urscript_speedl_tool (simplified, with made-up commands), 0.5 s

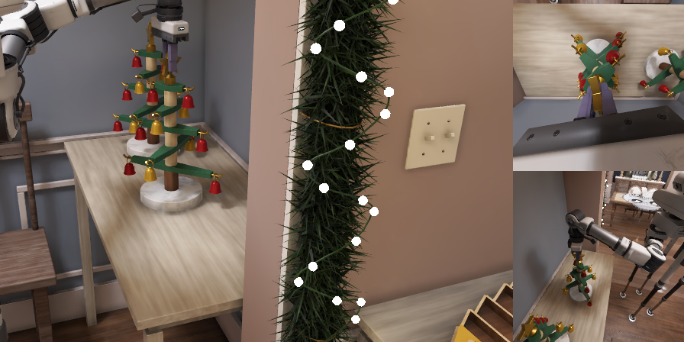R -207 415 1571, 0 100 0, -61 0 80, 12. Base. Camera 800, 2 41 91, 100 -4 0

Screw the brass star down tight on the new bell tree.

speedl(in_tool([0.000, 0.000, 0.000, 0.00, 0.00, 0.02]), a=5)
rq_move(151)
set_base([0.000, 0.000, 0.000])
